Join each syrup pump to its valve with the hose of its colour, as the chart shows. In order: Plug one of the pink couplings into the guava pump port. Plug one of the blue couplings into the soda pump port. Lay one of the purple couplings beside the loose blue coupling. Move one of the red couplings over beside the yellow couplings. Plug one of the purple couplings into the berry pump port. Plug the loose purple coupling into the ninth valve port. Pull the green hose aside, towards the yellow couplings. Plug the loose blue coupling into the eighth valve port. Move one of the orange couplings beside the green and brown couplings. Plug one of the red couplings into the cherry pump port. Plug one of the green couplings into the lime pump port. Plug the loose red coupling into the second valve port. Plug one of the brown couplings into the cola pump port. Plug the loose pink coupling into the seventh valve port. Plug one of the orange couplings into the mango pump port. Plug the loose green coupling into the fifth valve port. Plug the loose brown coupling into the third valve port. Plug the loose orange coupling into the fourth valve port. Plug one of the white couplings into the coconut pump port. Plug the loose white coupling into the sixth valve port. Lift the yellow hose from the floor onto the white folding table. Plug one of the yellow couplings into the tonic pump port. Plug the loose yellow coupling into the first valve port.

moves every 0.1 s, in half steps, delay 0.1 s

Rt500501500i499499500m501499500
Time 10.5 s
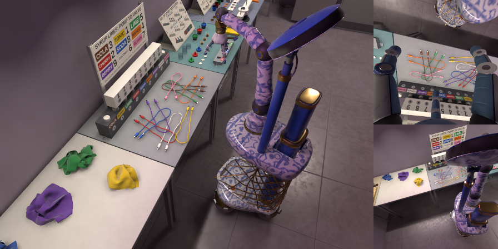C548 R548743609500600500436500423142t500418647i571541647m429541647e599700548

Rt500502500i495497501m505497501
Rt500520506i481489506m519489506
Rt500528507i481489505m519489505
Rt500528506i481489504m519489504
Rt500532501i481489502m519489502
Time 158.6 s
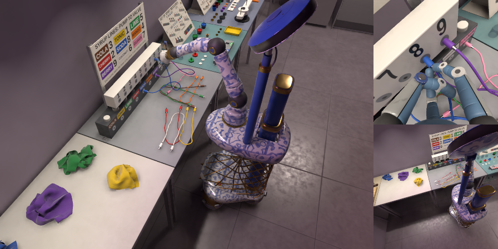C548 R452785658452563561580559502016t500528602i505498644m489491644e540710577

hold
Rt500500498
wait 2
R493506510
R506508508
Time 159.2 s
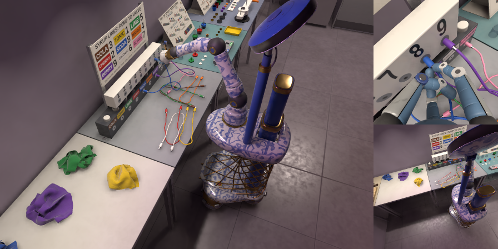C548 R452786658452563561580560502017t500528600i505497643m489489644e540710577

R514508505t500500501
R517506502
Rt500500502i491497494
hold
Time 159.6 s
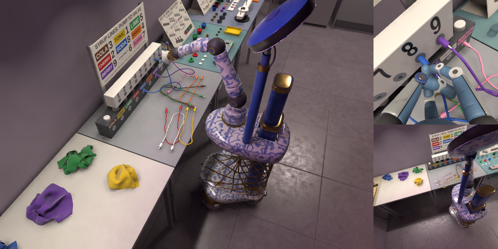C548 R455787659452562562580560502023t500528601i500492639m499479636e541709575

R501502499
Rt500500498m502502500
R501500499
Ri508512507m496517507
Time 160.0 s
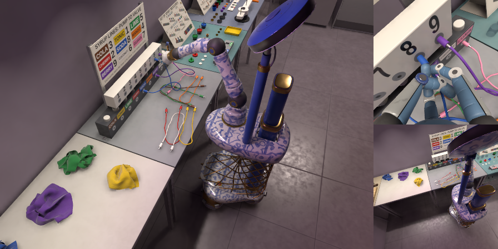C548 R455787659452562562580560502023t500528601i499492639m501478634e540709574

Ri508512505m497516506
Ri508511504m496517506
Rt500500501i510507502m494515505
Rt500500502i509505502m492514506
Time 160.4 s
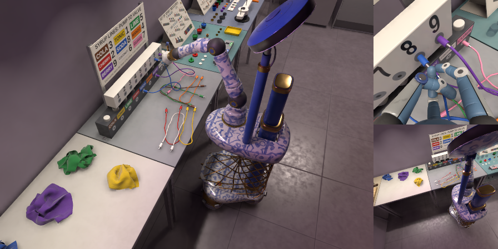C548 R455787659452562562580560502014t500528600i507504644m500492639e541709574

Rt500500502i507504502m490513506
Rm489512506
Rm488512507
Rt500500498
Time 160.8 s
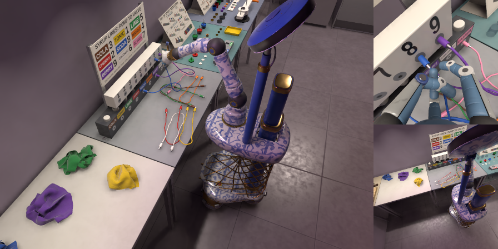C548 R455787659452562562580561502018t500528602i515508646m495498641e541709574

Rm490511506
hold
hold
hold
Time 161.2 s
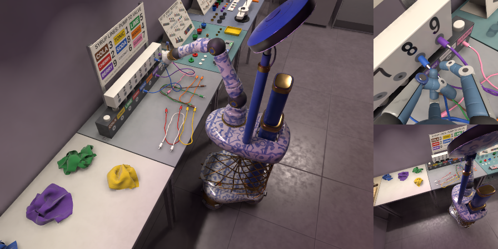C548 R455787659452562562580561502019t500528600i515508646m494498641e541709574

R504498496t500500501
R508490491t500500502
R518480484499502499500
R529472478499506499500
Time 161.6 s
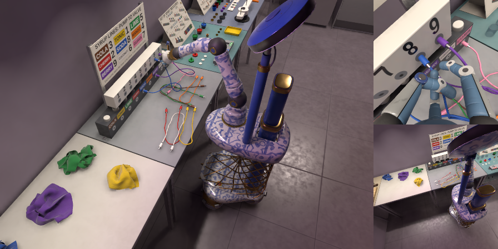C548 R456785658452562562580560501021t500528601i515508646m491503643e542709574

R546474477494516500500
R560482479490530502500t500500498
R577500487485546505500
R589518493480560506500
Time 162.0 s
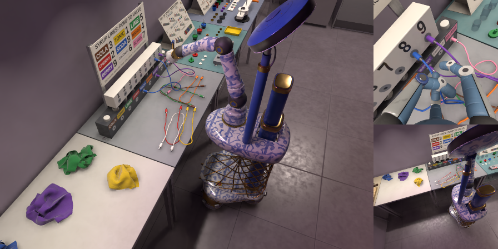C548 R467781653461565566578561486026t500528601i515508646m485508646e549705569

R598538501476576511500
R604552506474588514500
R606560509475592518500t500500501
R609562509480590522500t500500502
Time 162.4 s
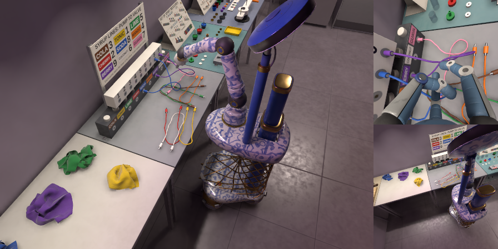C548 R489790654491574567550561439026t500528600i515509646m485508646e551704567

R608564507484588526500
R601566506488582524500
R585570505491570522500
R570572505495556517500
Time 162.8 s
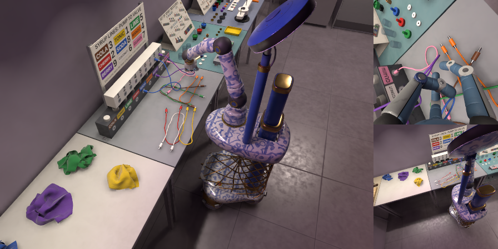C548 R511804655514581556494557418026t500528602i515509646m485508646e548705570

R550572505498538511500
R531568505499522507500
R513560507499512504500
R500550508
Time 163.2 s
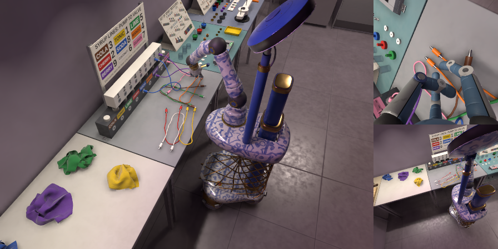C548 R520820656521584550469554422026t500528602i515509646m485508646e540710577

R489536512
R481524512
R478514509
R479506508
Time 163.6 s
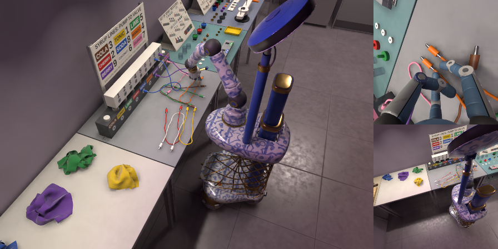C548 R518826658521584550469554422026t500528602i515509646m485508646e536713579

R482500508
R486500506
hold
hold
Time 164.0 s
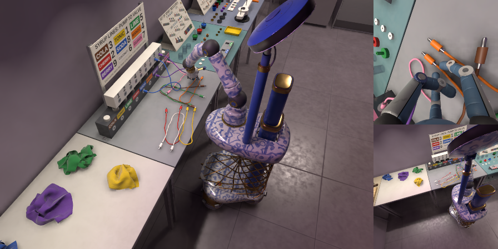C548 R514826659521584550469554422026t500528602i515509646m485508646e534715581

hold
R500500506501500501500
R500504511501502501500
R502508518
R502512521501504501500
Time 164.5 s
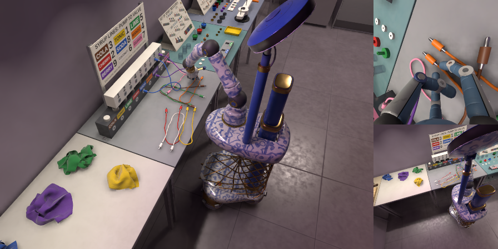C548 R514827660521584550468554422026t500528602i515509646m485508646e533716582

R502516515
R502516510
R502514504
R500510503
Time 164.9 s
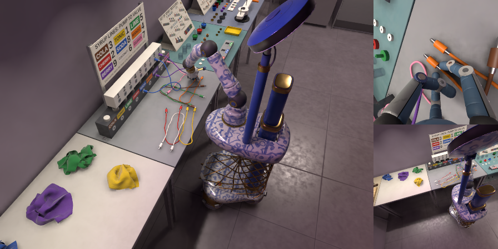C548 R515830664521584550466555423026t500528602i515509646m485508646e531718584

hold
Rm499501501
Ri500503501m498502501
Rm498503502
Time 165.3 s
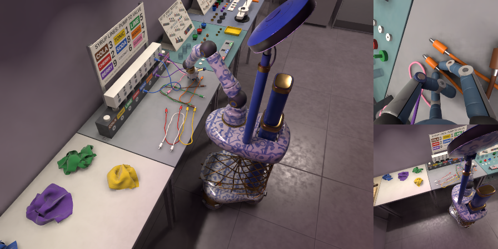C548 R515831664521584550466555423025t500528602i515507646m486508646e530719585

Ri491498500m508497500
Ri486495495m513494495
Ri488495495
Ri492498497m509498496
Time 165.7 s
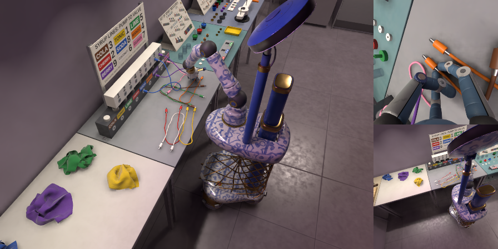C548 R515831664521584550467555423018t500528602i510505646m490505646e530719585

Ri493501498
hold
Rt500500499i493500497
hold
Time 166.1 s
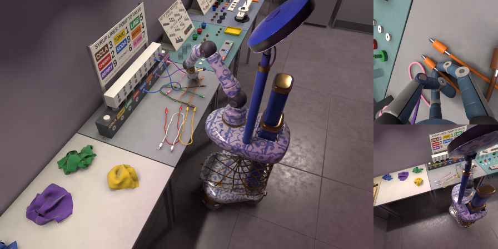C548 R515831664521584550466555423018t500528602i510505646m490505646e530719585

hold
hold
R500490500
R500476500
R501460499500502500500
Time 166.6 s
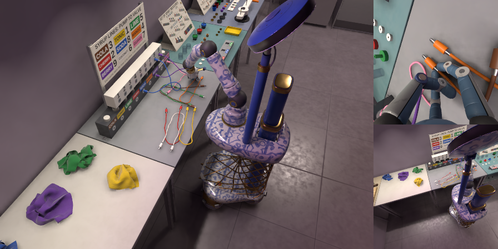C548 R515830664521584550466555423018t500528601i510505646m490505646e531719584

R503448494
R509438481500508500500
R520438467500518500500
R532450445499528499500
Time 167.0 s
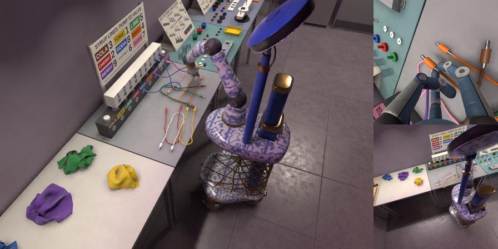C548 R516818661523584550463555425018t500528601i510505646m490505646e537714581

R543470425499538499500
R547492402499548499500
R548508384499558499500
R530516377500562497500
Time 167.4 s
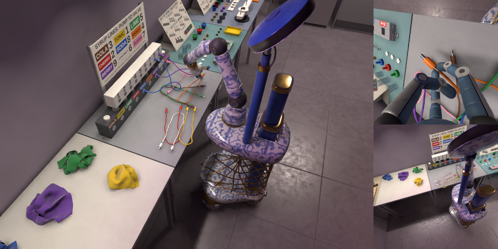C548 R525813644536584541443554438018t500528601i510505646m490505646e543708573

R508518377500564497500
R477514378499566499500
R452508381497566500500
R428504387496564499500
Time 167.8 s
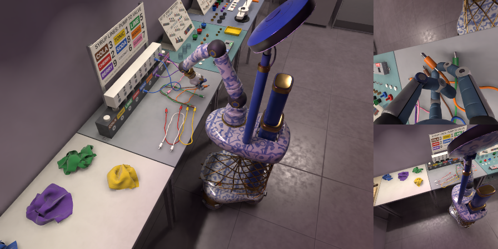C548 R523816615551584518420554475018t500528601i510505646m490505646e538708567

R414502390497564497500
R413502400499566499500
R420502412499566501500
R444504440499566501500
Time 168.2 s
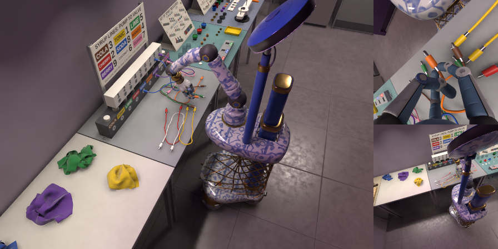C548 R508816595555584497417555508018t500528601i510506646m490504646e530713565

R469506466497566500500
R496512493497558500500
R510520512499548501500
R522530523499536501500
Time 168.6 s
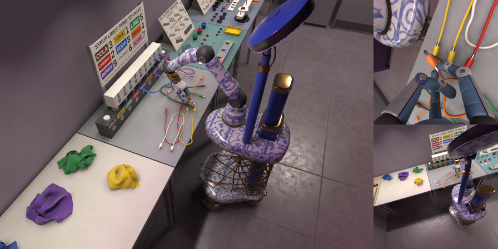C548 R502818589548584474427555541018t500528601i511506646m490504646e526716568

R525536526499524501500
R518538519500512500500e488514513
R507536510e483516506
R501528501e486512503
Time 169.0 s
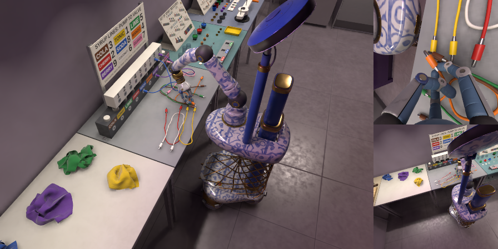C548 R506826593543584466434555552018t500528601i511506646m490504646e524719573

R500520500e492508503
R500516500t500500499e493506502
R501514499500500500500i495503499m509502497
Ri497505501m509504498
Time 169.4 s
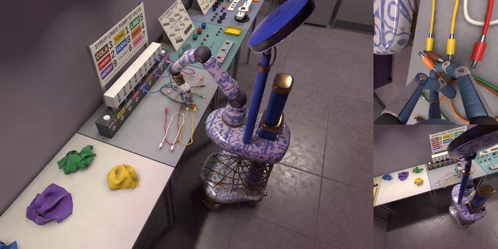C548 R506829593543584466434555552016t500528601i508501644m488501646e522721574

R501506496500500500500t500500501i496505500m510503496
R500502497i496503500m511501496
Rt500500502
Ri499501500m506501498
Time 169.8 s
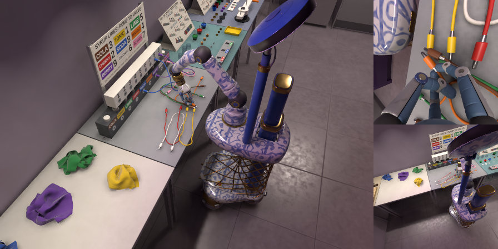C548 R506829593543584466434555552017t500528602i508503645m488503646e522721574

Ri508505499m492505499
Rt500500498
Ri507505499m493505499
Ri507507499m497503500
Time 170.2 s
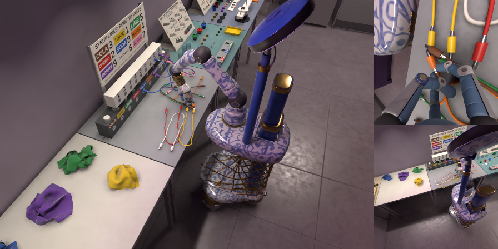C548 R506830593543584466434555552023t500528601i511503641m482506645e522721574

Ri509510502m501500501
Ri512513505m503499501
Rt500500501i511514506
Rt500500502i507513506m502499500
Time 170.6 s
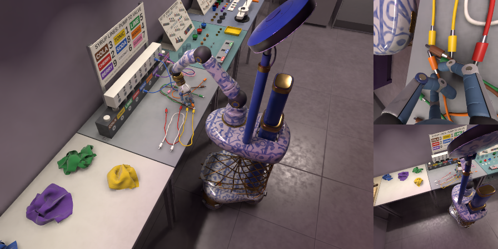C548 R506829593543584466434555552027t500528600i515506640m481507646e522721574

Ri502512505
Ri499510504m501499500
Ri497509504
Ri498509504
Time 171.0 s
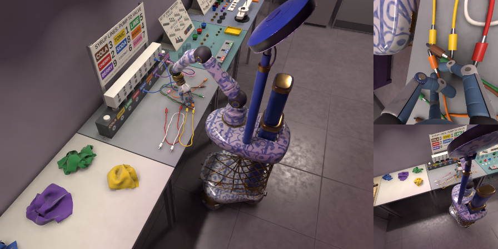C548 R506829593542584466434555552025t500528602i513507641m482506647e522721574

Ri501508504
Ri508508505
Ri515508506
R501500499i519507506
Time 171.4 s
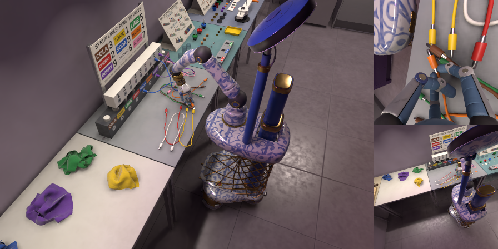C548 R506829593542584466434554552023t500528602i509507643m483505647e522721574

R500492497i520505506
R498480496501498499500i519506505
R497464497501496499500i510503501
R491452495500486500500i494498498m501501500
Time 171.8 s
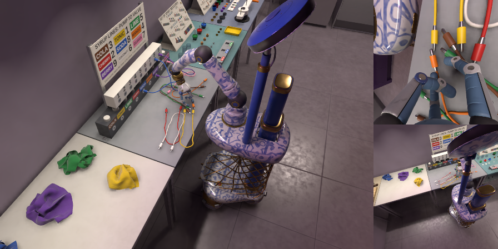C548 R506826593543584467434554551036t500528602i529512649m483505647e523720573

R483448489499474499500i487497498m501502500
R474452481499460499500i486497498m502502500
R465460476501444499500i491498499m501502500
R456472470501430499500
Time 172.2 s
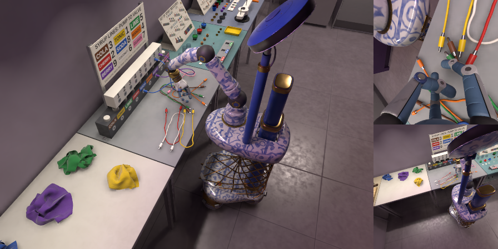C548 R502816590549584477424554535028t500528602i518509646m484507647e526716569

R449484464499420499500
R446494461499414499500
R446498461500412500500
R446500461500414500500
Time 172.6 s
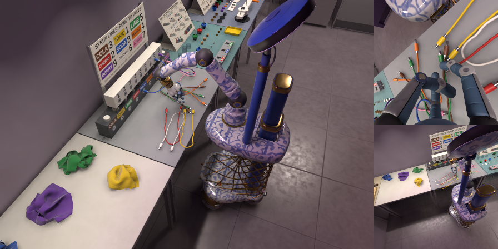C548 R490813583553584512419555480026t500528602i515509646m485508647e523716558

R446500461500414500500
R446502461500412500500
R446502461500412500500
R448504462500414500500
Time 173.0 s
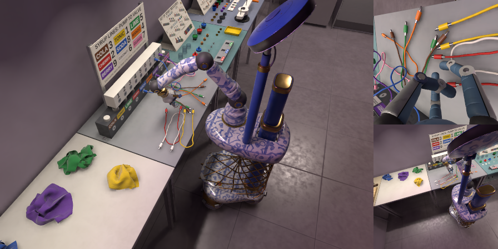C548 R480813576539584539442555440026t500528602i515509646m485508647e523716552

R449508464500416500500
R454514468501422501500
R462522473500434503500
R472530483499450501500
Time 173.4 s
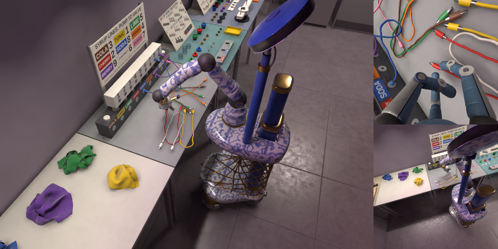C548 R468815570511583554485555418026t500528602i515509646m484508647e526715547

R480534492499466501500
R487536499499478501500
R497532503
R502524504
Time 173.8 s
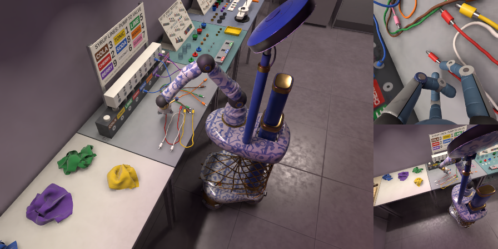C548 R464823568499584555504555417026t500528602i515509646m485508647e525716546

R502518504
R500510503500500500500
hold
hold
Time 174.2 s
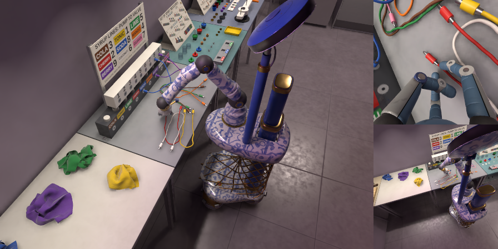C548 R464826569498584555504555417026t500528602i515509646m485508647e523717546

R500500500
hold
R500502503
R500504508500502500500
R501508514500504500500
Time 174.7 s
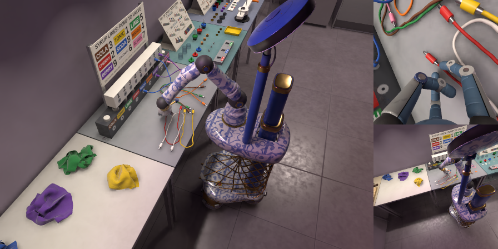C548 R464826569498584555504555416026t500528602i515509646m485508647e523717546

R499512518499504501500
R501516517
R500518511500502500500
R499516507500502500500
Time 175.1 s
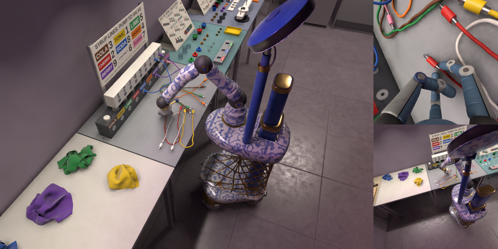C548 R464829572499584554502554416026t500528602i515509646m485508647e521718547

R499512504
hold
Ri500501501m500502500
Ri500502502m501504501
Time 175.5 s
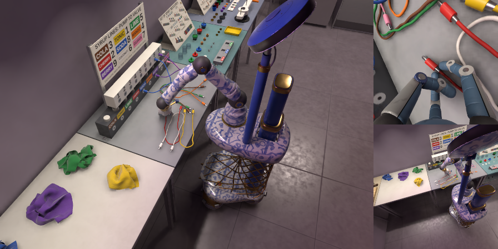C548 R464831573500584554501554416025t500528602i515508646m485507646e520719547

Ri500503503m501506502
Ri501504503m501507502
R500504500i487494495m514495495
Ri486494494m515495494
Ri489495495m511495495
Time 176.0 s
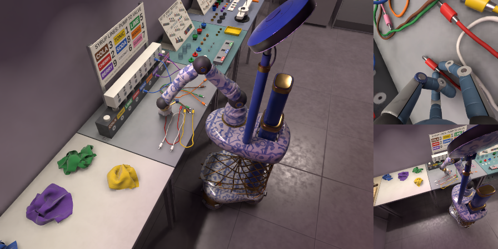C548 R464831573500584554501554416022t500528602i512507647m488508646e520719547

Ri489499496m508499497
Rm508501497
Rt500500499
hold
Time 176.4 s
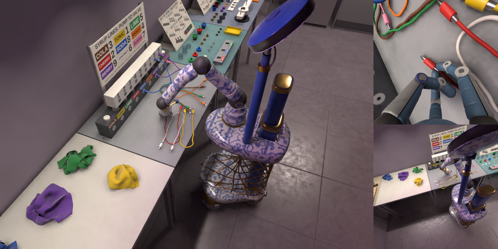C548 R464831573500584554501554416017t500528602i510504646m490505645e520719547

hold
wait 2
R500490500
R500478500500498500500
R494468503500492500500
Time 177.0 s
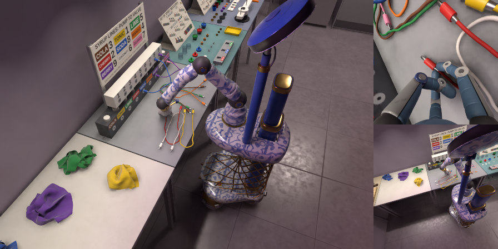C548 R464830573499584554501554416018t500528601i510505646m490506646e521718548

R488462508500482500500
R475456515497466500500
R465456520497452500500
R453464524496434499500
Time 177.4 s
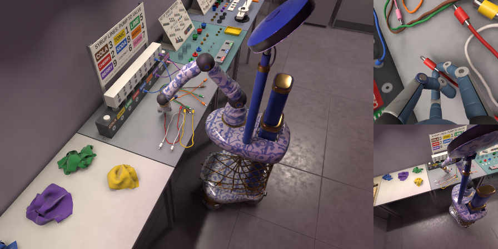C548 R460822575490585552516553417018t500528601i510505646m490506646e527713551

R443474529496422499500
R439484533496418499500
R436492533496418499500
R436498531496428499500
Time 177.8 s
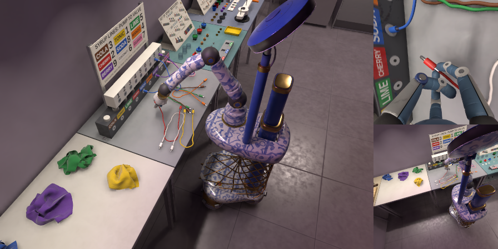C548 R449817580469586540553551433018t500528601i510505646m490506646e531711557

R439504531497442500500
R446508526499460501500
R453510522499474501500
R464510515
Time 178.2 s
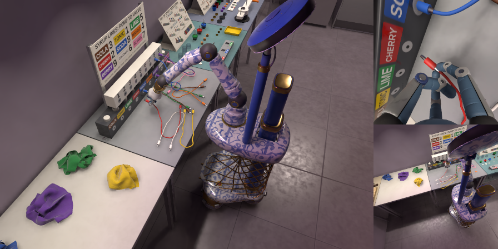C548 R435818586456587522578549462018t500528601i509505646m490506646e528716572

R472508512499496501500
R482504508
R490502505
hold
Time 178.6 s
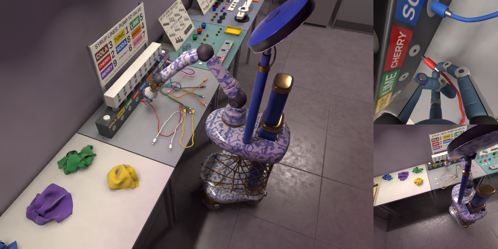C548 R430819588455587520579549464018t500528601i509505646m490506646e525719575

hold
hold
R494498503500496497500
R489496506498492496500
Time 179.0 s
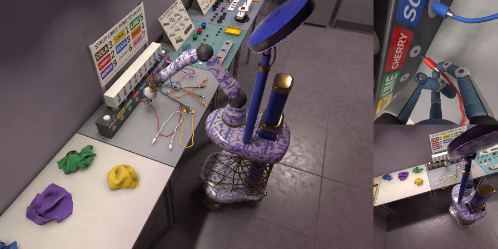C548 R429819589455587520579550464018t500528601i509505646m490506646e525719575

R488496508497492494500
R490496507497492494500
R490496505
R490500505
